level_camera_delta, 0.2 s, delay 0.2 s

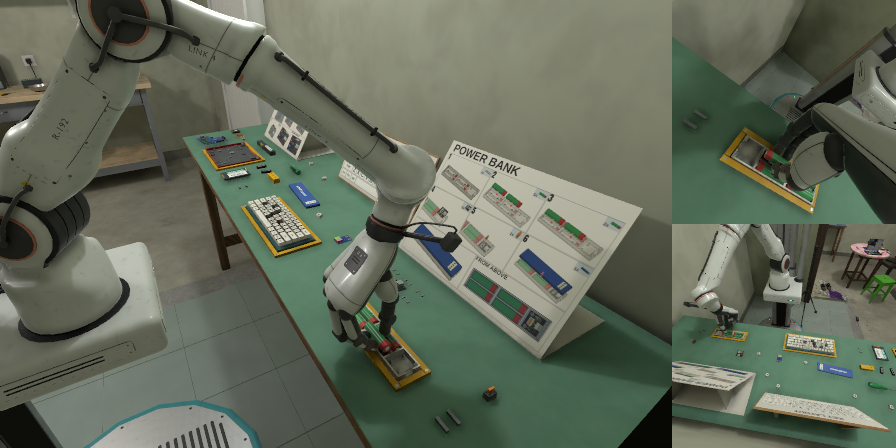R 56 517 492, 23 96 12, -85 27 -46, 13, tips 22 48 177, 33 82 178, 9 82 178, -15 61 79, -31 59 72. Base. Camera 557, -2 50 86, 100 3 0

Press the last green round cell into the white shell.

R500502500500500500488t502513496i499492497m500495498r500500500l501499500
